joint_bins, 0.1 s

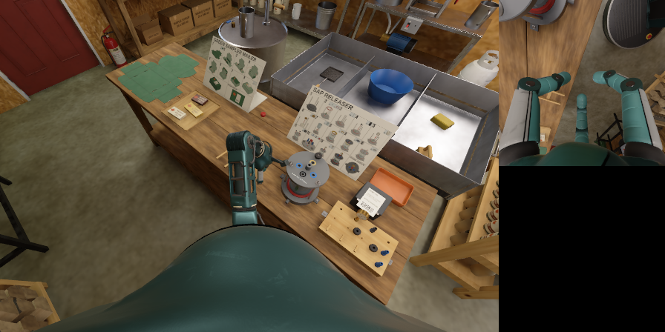R joints -5 19 103 -33 -96 -135, 505 -19 220, 0 0 -100, -63 78 0, 41, tips 0 -29 152, 25 15 152, -25 14 152. Torso joints 819. Base. Head 1 57. Camera 99 2 900, 54 1 -84, 3 -100 0

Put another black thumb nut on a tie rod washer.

141 121 134 132 132 121 72 128 128 128 128 128 128 128 128 128 128 128 128 128 128 128
